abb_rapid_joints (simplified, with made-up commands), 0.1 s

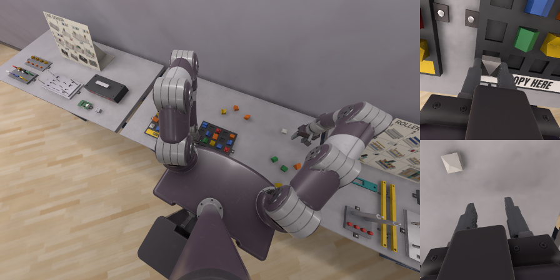R joints 14 72 -3 82 1 28 -22, 524 -301 89, 1 0 -100, 12 -99 0, 48. L joints 23 48 43 120 0 -31 -19, 216 255 55, 0 0 -100, 7 -100 0, 29. Torso joints 887. Base. Camera -7 27 887, 32 17 -93, 47 -88 0
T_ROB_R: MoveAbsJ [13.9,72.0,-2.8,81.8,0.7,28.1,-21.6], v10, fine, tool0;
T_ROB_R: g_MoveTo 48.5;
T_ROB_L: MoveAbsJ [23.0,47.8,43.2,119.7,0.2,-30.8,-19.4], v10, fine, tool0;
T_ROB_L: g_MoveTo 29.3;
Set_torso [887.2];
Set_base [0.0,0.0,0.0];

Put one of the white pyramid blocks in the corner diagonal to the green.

T_ROB_L: MoveAbsJ [22.9,51.1,43.9,116.4,0.2,-31.7,-19.3], v150, fine, tool0;
T_ROB_L: g_MoveTo 17.1;
Set_base [-0.1,-0.1,0.0];
